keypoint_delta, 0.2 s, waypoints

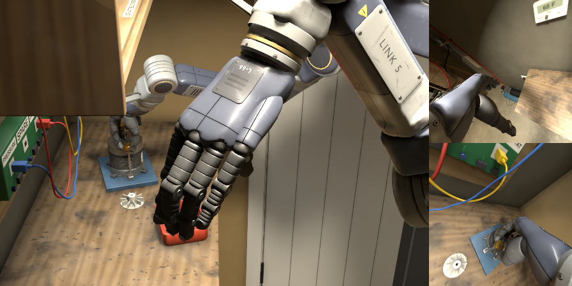R -215 703 1268, 0 100 0, -76 0 64, 17, tips 14 30 124, 24 59 125, 6 64 125, -10 40 64, -21 39 58. L -7 326 496, -7 100 6, 66 1 75, 96, tips 15 12 123, 21 -106 124, 4 -106 125, -13 -107 122, -28 -104 102. Base. Camera 1678, 0 48 88, 100 0 0

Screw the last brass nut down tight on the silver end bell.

R501500501482500506517500493t502513496i498494497m500492497r500500497l500500499 L501500500499499501499499501 B500500500
